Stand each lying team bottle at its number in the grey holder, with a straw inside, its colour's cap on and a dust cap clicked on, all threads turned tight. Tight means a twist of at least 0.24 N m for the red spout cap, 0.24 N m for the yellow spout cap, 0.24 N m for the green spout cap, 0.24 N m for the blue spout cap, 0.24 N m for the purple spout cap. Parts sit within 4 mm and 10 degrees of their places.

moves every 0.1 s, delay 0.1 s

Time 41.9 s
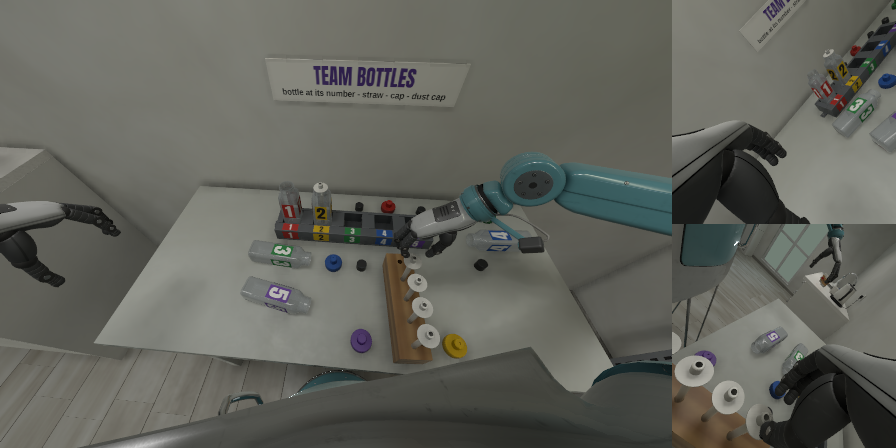C551 R541605312499600499400499508033t515523624i521571625m504571625e625548274 L390584298500600501474501403085t515503624i521403625m504403625e364542206

R500515500t500506500i500496500m500495500
R500516500m500495500
R501513500t500505500i500496500m500495500
R501508500t500504500i500496500m500495500
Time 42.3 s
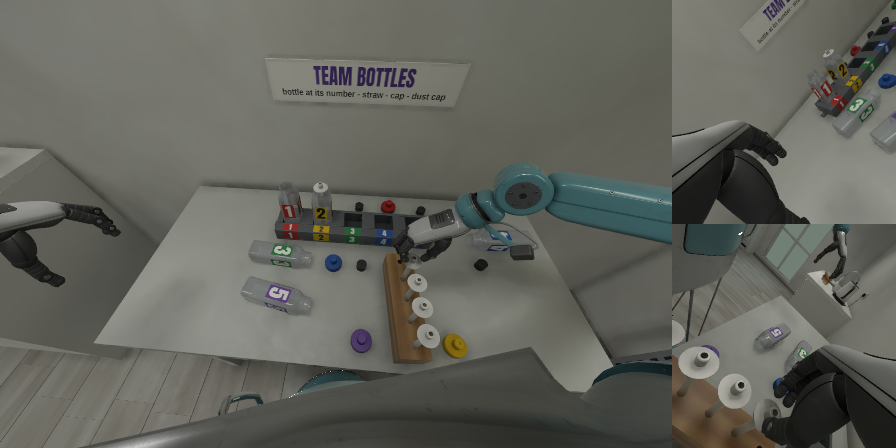C551 R541611312500600500400500508022t515529624i521567625m504566625e624549275 L390584298500600500474501403085t515503624i521403625m504403625e364542206

Rt500504500i500496500m500495500
Rt500504500i500496500m500495500
Rt500504500i500496500m500495500
Rt500504500i500496500m500495500
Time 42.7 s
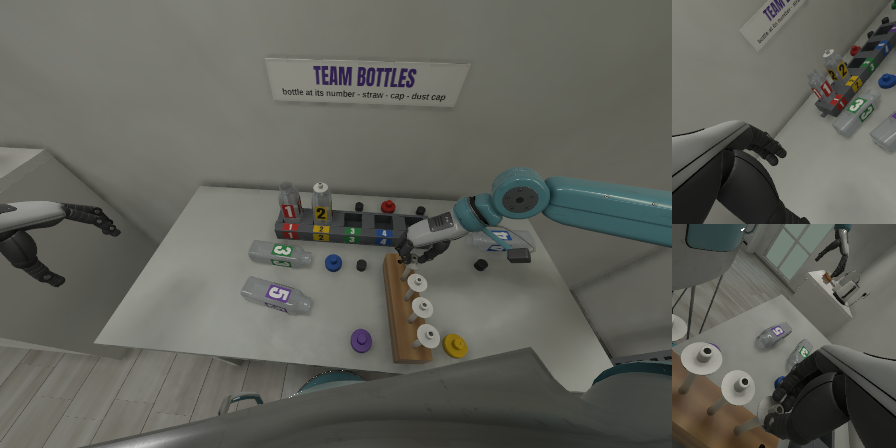C551 R541612312500600500400500508012t516534624i521562625m504559626e624550275 L390584298500600501474501403085t515503624i521403625m504403625e364542206

Rt500504500i500496500m500495500
R500498500t499500500i500495500m500499500
R500490500i500495500
R500479500t500502499i500498500m500498499
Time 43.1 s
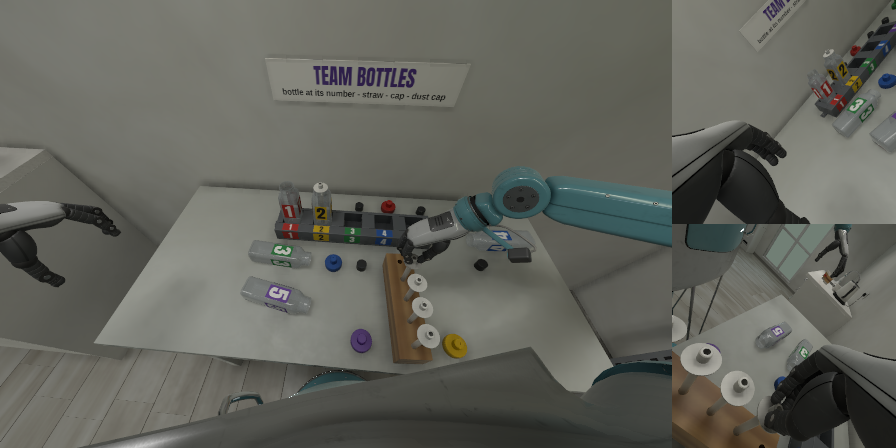C551 R541610312500600500400500508008t515534625i521557626m504557626e624549274 L390584298500600500474501403085t515503624i521403625m504403625e364542206

R500465500t501508498i500499499m500496499
R498455501t501512496i500497498m500495498
R490453506i500496498
R484458509t501511497i499494498m501495498e489494521
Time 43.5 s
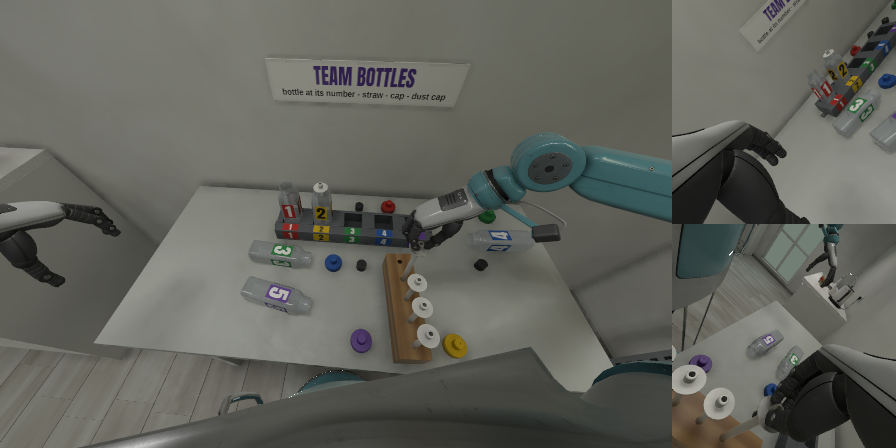C551 R539592313500600500400500508005t516537624i521557625m504556626e624546276 L390584298500600501474501403085t515503624i521403625m504403625e364542206

R488474507t500510497e493494515
R495491503
Rm500494497
hold
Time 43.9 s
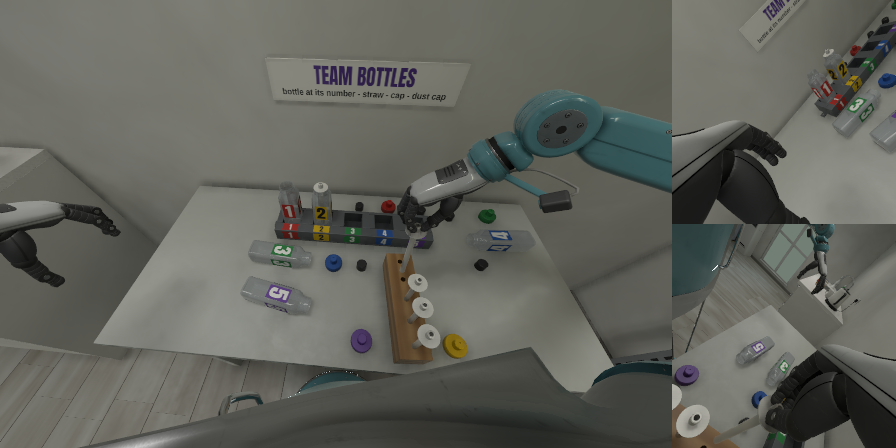C551 R536586315500600500400500508005t516537624i521557625m504557626e622544280 L390584298500600501474501403085t515503624i521403625m504403625e364542206

hold
hold
R484487510501504500500t500508498i500495498m501495498
R467475521501508500500
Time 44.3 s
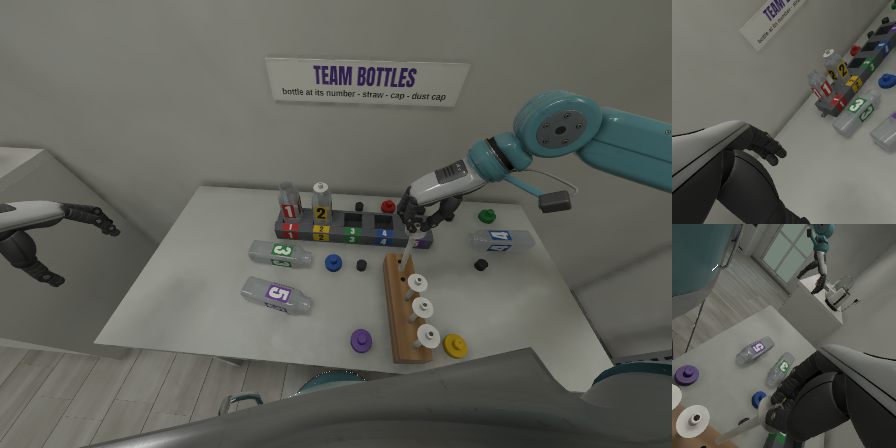C551 R536585315500600500400500509005t516537624i521557625m504556626e622544280 L390584298500600501474501403085t515503624i521403625m504403625e364542206

R457473527502511501500
R455477528502513501500
R456480528502514501500t500511497
R456482529502514501500t500512496i500494498
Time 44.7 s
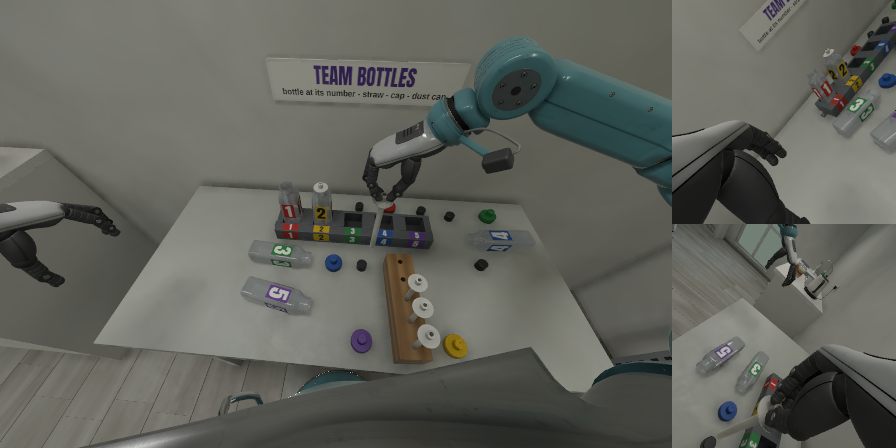C551 R515573328500600503404499528005t516536625i521557625m504556626e605542300 L390584298500600500474501403085t515503624i521403625m504403625e364542206

R456484531501515501500t500513495i500493497m500494497
R455486532501515501500
R456487533501515501500t500512496i499493498e455486522
R456488533502516501500
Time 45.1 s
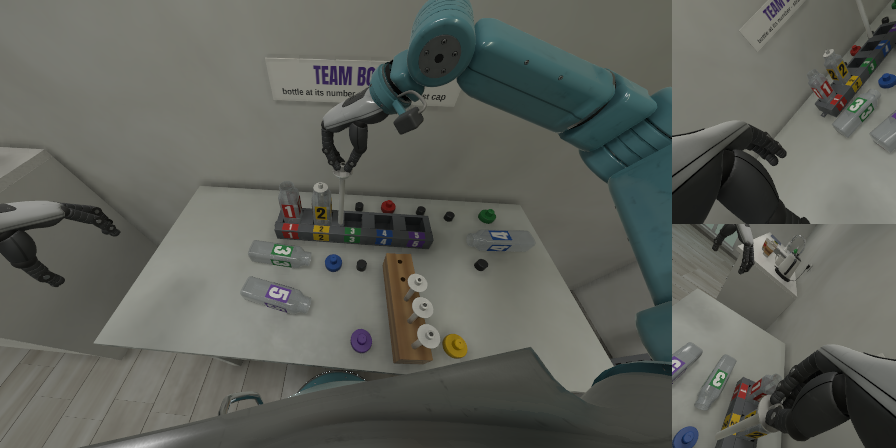C551 R496567341500600503412498548004t516537624i522557625m504556626e585538312 L390584298500600500474501403085t515503624i521403625m504403625e364542206

R456490534502516501500
R456492535501516501500
R457493537500516501500
R458493536500515501500
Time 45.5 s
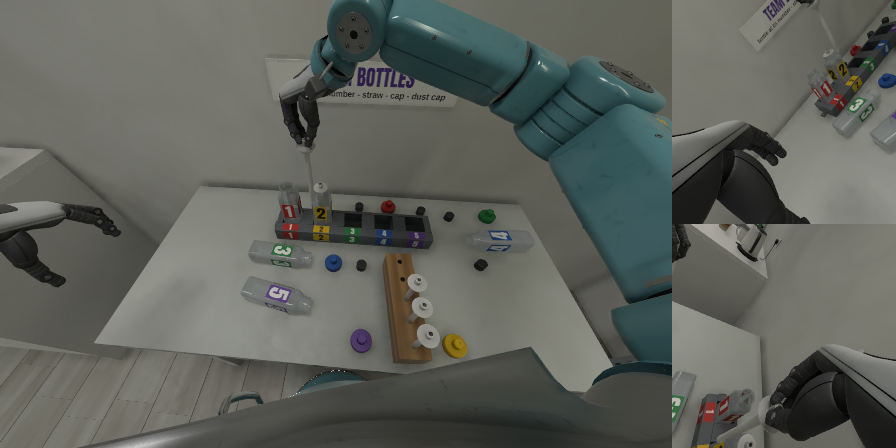C551 R477563356499600504426497568004t516537624i521557625m504556626e562533317 L390585298500600500474500403085t515503624i521403625m504403625e364542206

R460495534501511501500
R464497530501507501500
R476502522
R487506513
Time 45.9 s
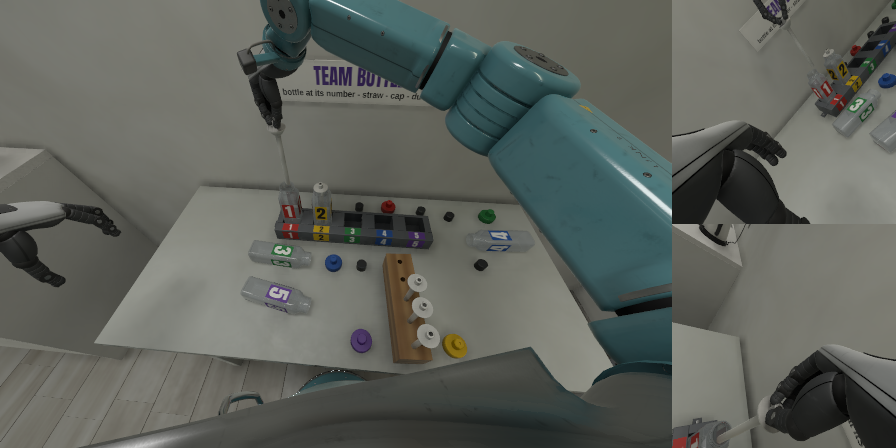C551 R462561367499600503435497576004t516537624i521557625m504556626e544531316 L390585298500600500474500403085t515503624i521403625m504403625e364542206

R496506506t499510497i499494498
R499503502501500500500t499508497i499496498m501495498
hold
R500500500
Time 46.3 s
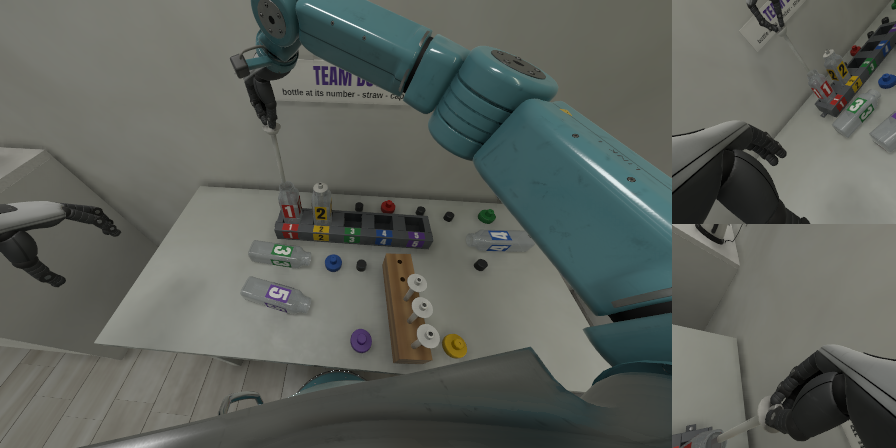C551 R460563369499600504435496576005t516536624i521557625m504556626e539532315 L390585298500600501474501403085t515503624i521403625m504403625e364542206

Rm500495498
R502501500
R503503501500500499500
R502508501
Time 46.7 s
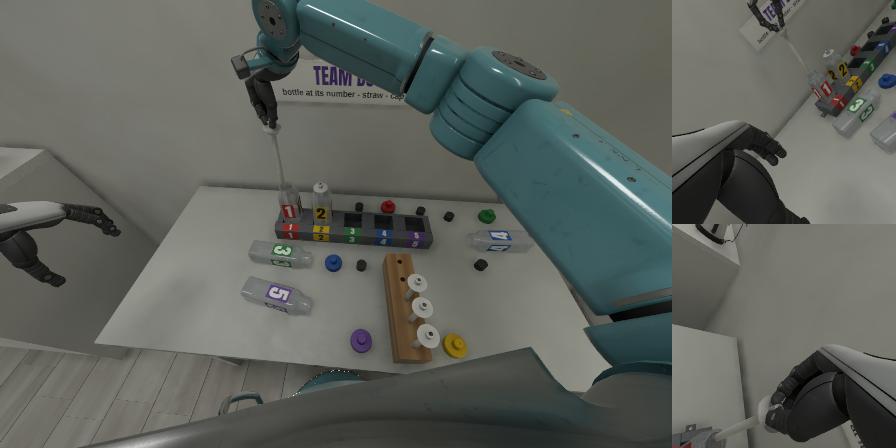C551 R461564370500600504435496576005t516536624i521557625m504556626e539532315 L390585298500600501474501403085t515503624i521403625m504403625e364542206

R501514500500500499500
R500524500
R500533501e504514502
R500541500
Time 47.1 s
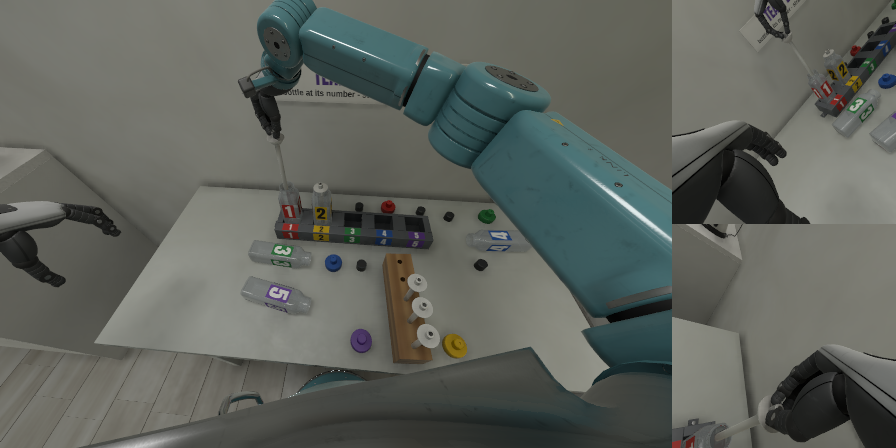C551 R461573370501600504435497576005t516536624i521557625m504556626e540536316 L390585298500600500474501403085t515503624i521403625m504403625e364542206

R500546500
R500548500
R500546500
R500540500
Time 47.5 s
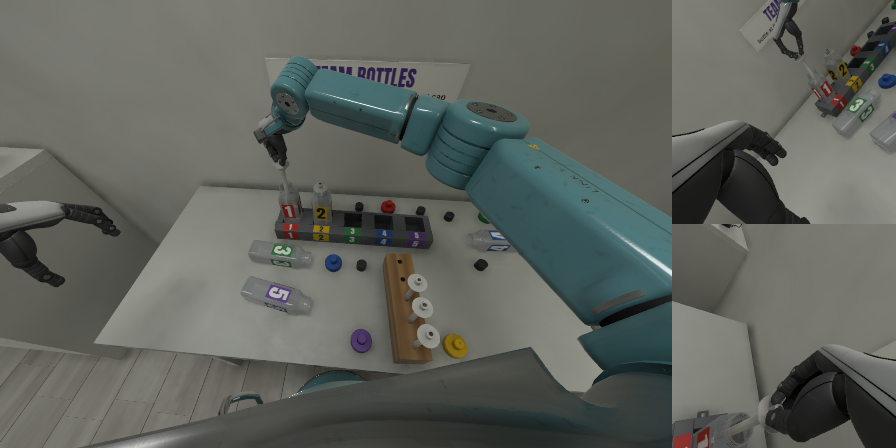C551 R461593370501600504435497576005t516536624i521557625m504556626e541547315 L390584298500600501474501403085t515503624i521403625m504403625e364542206

R500533500
R500523500e498507499
R500515500e499504499
R500510500
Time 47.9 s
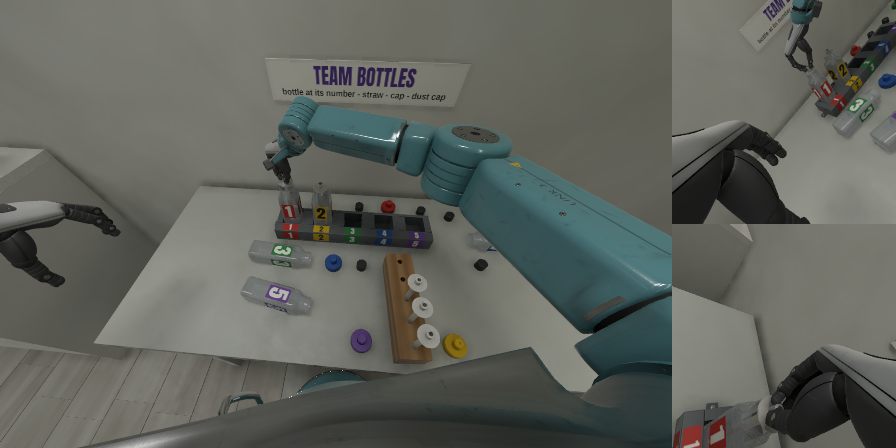C551 R461604370501600505435497576005t516536624i521557625m504556626e541552315 L390584298500600501474501403085t515503624i521403625m504403625e364542206

R500510500
R500506500
hold
hold
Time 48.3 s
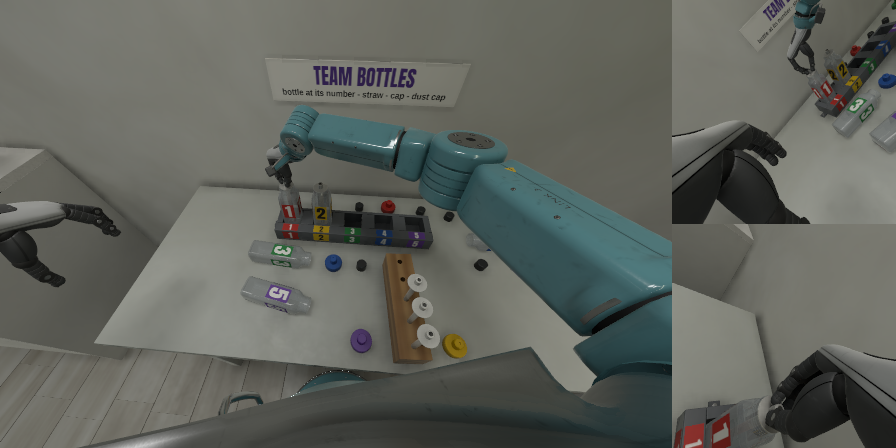C551 R461607370501600505435497576005t516536624i521557625m504556626e541553314 L390584298500600501474501403085t515503624i521403625m504403625e364542206

Rt500510497m500494497
Rt500507498i500496499m500496498
R500499500t500502500i500499500m500499500
R500498500t500499500i500501500m500501500
Rt500499500i500501500m500502500
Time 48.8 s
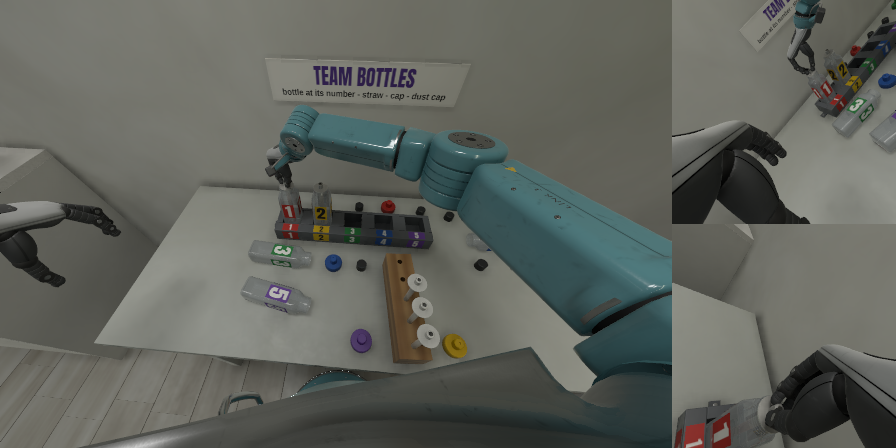C551 R461606370501600504435497576007t516535625i521558625m503557626e541553314 L390584298500600500474501403085t515503624i521403625m504403625e364542206

R499497500t500498500i500502500m500502500
R499488499t500498500i500503500m501503500
R499478496500501500500t500495500i500506500m501507500
R499478488499504502500t500489500i500512500m500512499
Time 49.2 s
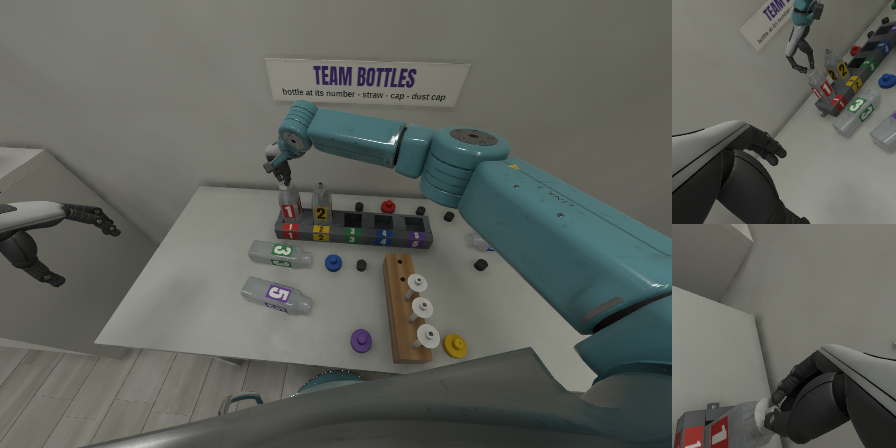C551 R461602369501600505435497576013t516533624i521561625m504561626e541551315 L390584298500600500474501403085t515503624i521403625m504403625e364542206

R497483478498507504500t500485500i500516500m500515499
R497492472498511507500t500482500i500518501m500517500
R496500470497513508500t500482500i500518500m500517500
R496507470497514509500t500481500i500518500m500518500e510509500
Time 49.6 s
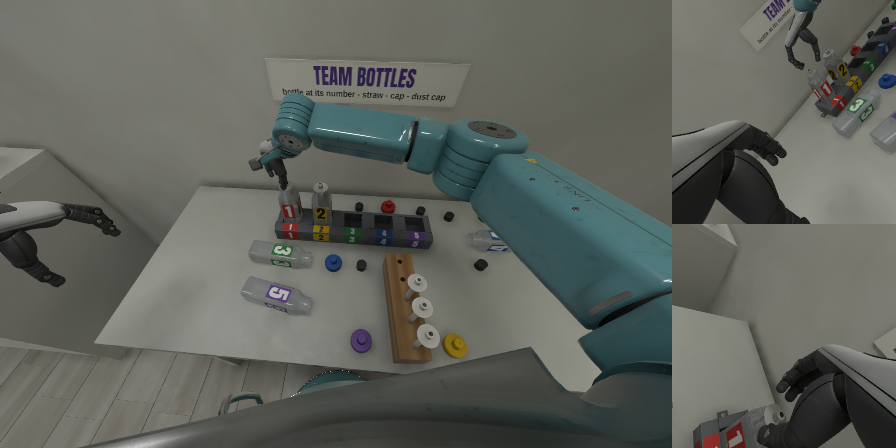C551 R459597358492600502447494585053t515513625i521582626m504581626e547551316 L390584298500600501474501403085t515503624i521403625m504403625e364542206

R496510470497515509500t500485500i500513500m500514500
R497513471496515509500i500507500
R497516473496515509500
R498520477496515509500
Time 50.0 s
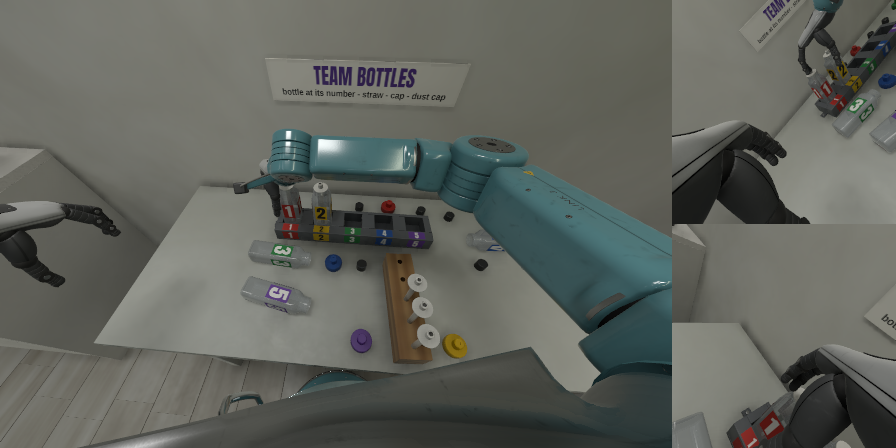C551 R457603345479598501468492595081t515499625i521595626m504595626e549558315 L390584298500600501474501403085t515503624i521403625m504403625e364542206

R498525481497515509500
R499529485497515509500
R499530488497515509500e498525490
R500531491497515509500e498523490
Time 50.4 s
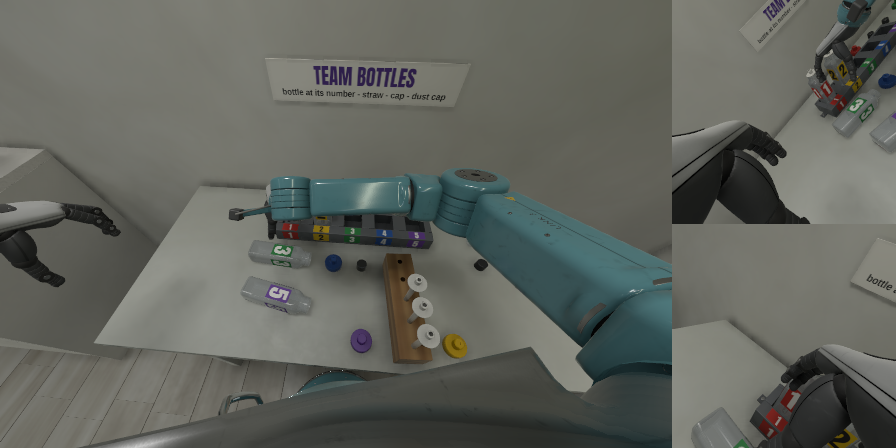C551 R456614339466594503491494599081t515498625i521595626m504595626e549569311 L390584298500600501474501403085t515503624i521403625m504403625e364542206

R500533494497515509500
R500536495497514509500
R501538496497513508500
R501535498498509505500
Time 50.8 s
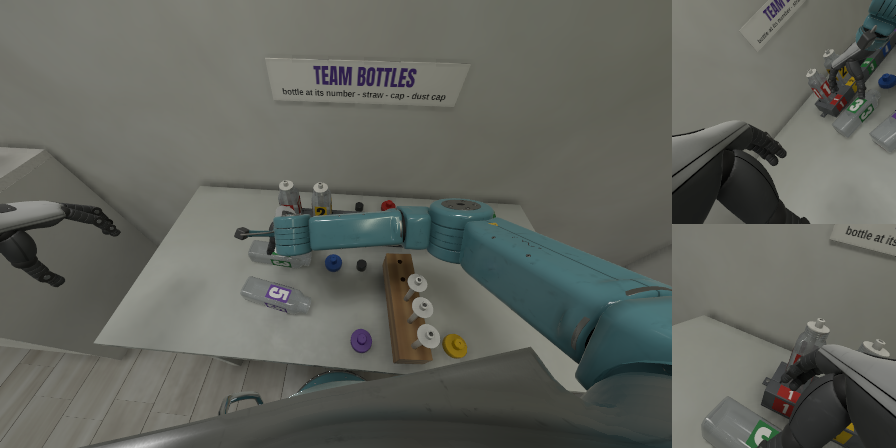C551 R456627336456589506510498599081t515498625i521595626m504595626e548578307 L390584298500600500474501403085t515503624i521403625m504403625e364542206

R500528499e496511492
R500516500
hold
hold
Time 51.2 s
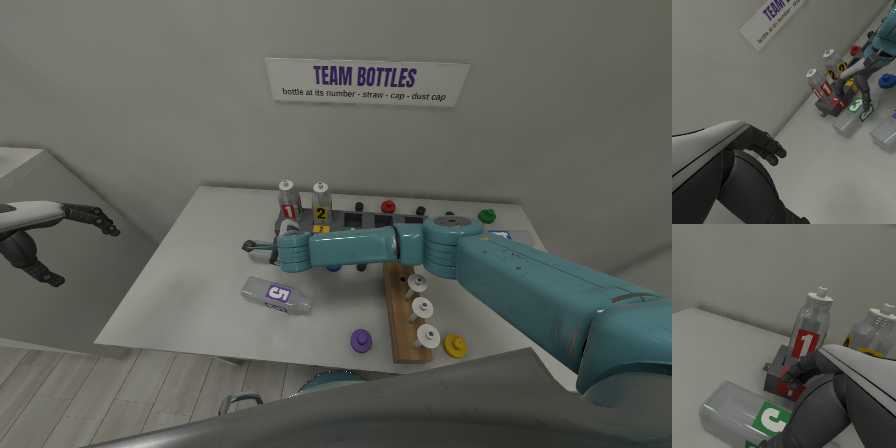C551 R456637336454588508516500599081t515498625i521595626m504595626e547584302 L390584298500600500474501403085t515503624i521403625m504403625e364542206

hold
R500510500t500504500i500496500m500495500
R500519500
R500523500t500504500i500496500m500495500
R499521500t500503500i500496500m500495500
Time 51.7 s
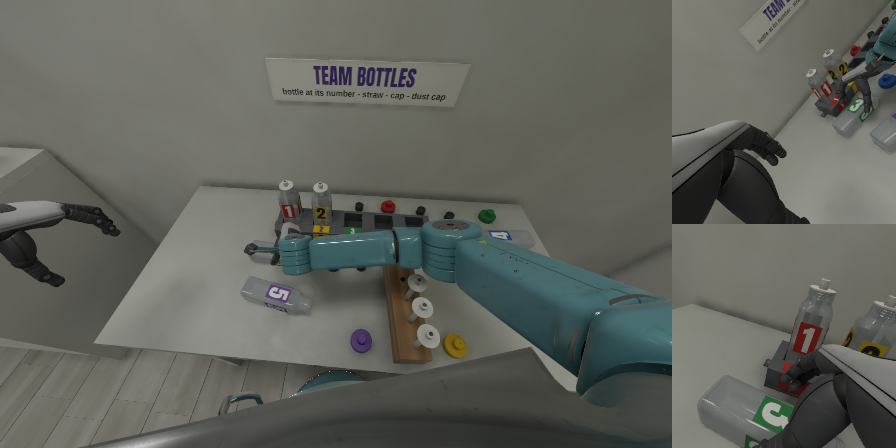C551 R456641336454588508516500599075t516501625i521592626m504591626e546586301 L390584298500600501474501403085t515503624i521403625m504403625e364542206

R499518500t500503500i500496500m500495500
R500513500t500503500i500496500m500495500
R501507500t500503500i500496500m500495500
Rt500503500i500496500m500495500
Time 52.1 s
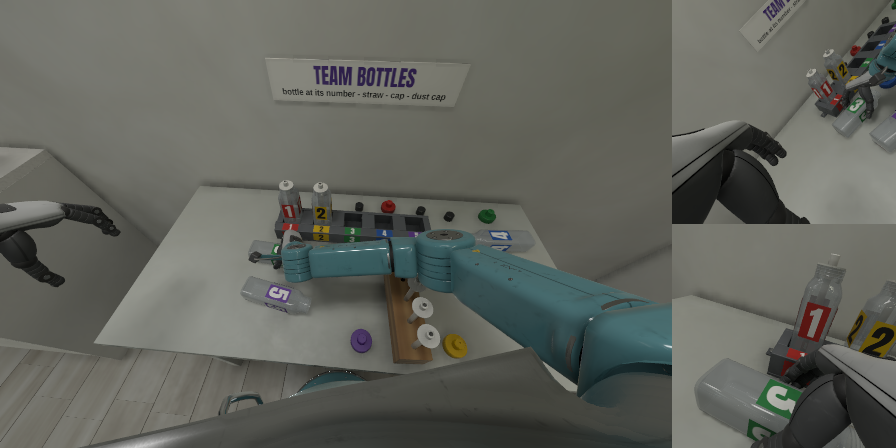C551 R456649336454588508516500599067t516505625i521587626m504585626e545589298 L390584298500600501474501403085t515503624i521403625m504403625e364542206

Rt500504500i500496500m500495500
Ri500496500m500495500
Rt500504500i500495500m500495500
Rt500504500i500495500m500494500
